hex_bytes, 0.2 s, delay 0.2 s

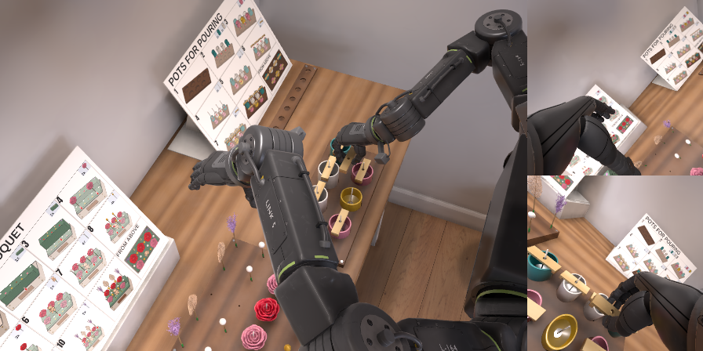R 152 1053 814, -1 100 2, -88 -2 47, 15, tips 13 24 104, 20 51 106, 5 52 105, -8 35 50, -18 34 45. L -88 781 545, 0 100 0, 83 0 -56, 81, tips 13 10 103, 18 -89 104, 3 -90 105, -11 -90 102, -24 -88 86. Base. Camera 1993, -3 81 59, 100 4 0

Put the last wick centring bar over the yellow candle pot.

81D7ED8BC7FC7F37F6FFD80181F7F17FB7E78028017F480080080F7F6800800800800800800800800800000800800800800800800800800800800800800800800800800800800
